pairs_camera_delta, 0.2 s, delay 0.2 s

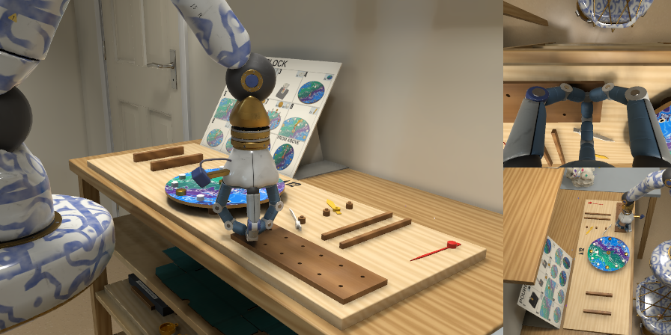R -3 110 804, -1 96 28, -11 -28 95, 9, tips 0 -12 131, 11 6 132, -10 6 132. Base. Camera 355, -1 -96 -28

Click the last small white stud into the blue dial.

position x=+0 y=+0 z=+0 grip=-9 thumb thumb_x=+0 thumb_y=+13 thumb_z=-9 index index_x=-18 index_y=-11 index_z=-16 middle middle_x=+18 middle_y=-10 middle_z=-17 | base forward=+0 left=+0 turn_left=+0.0
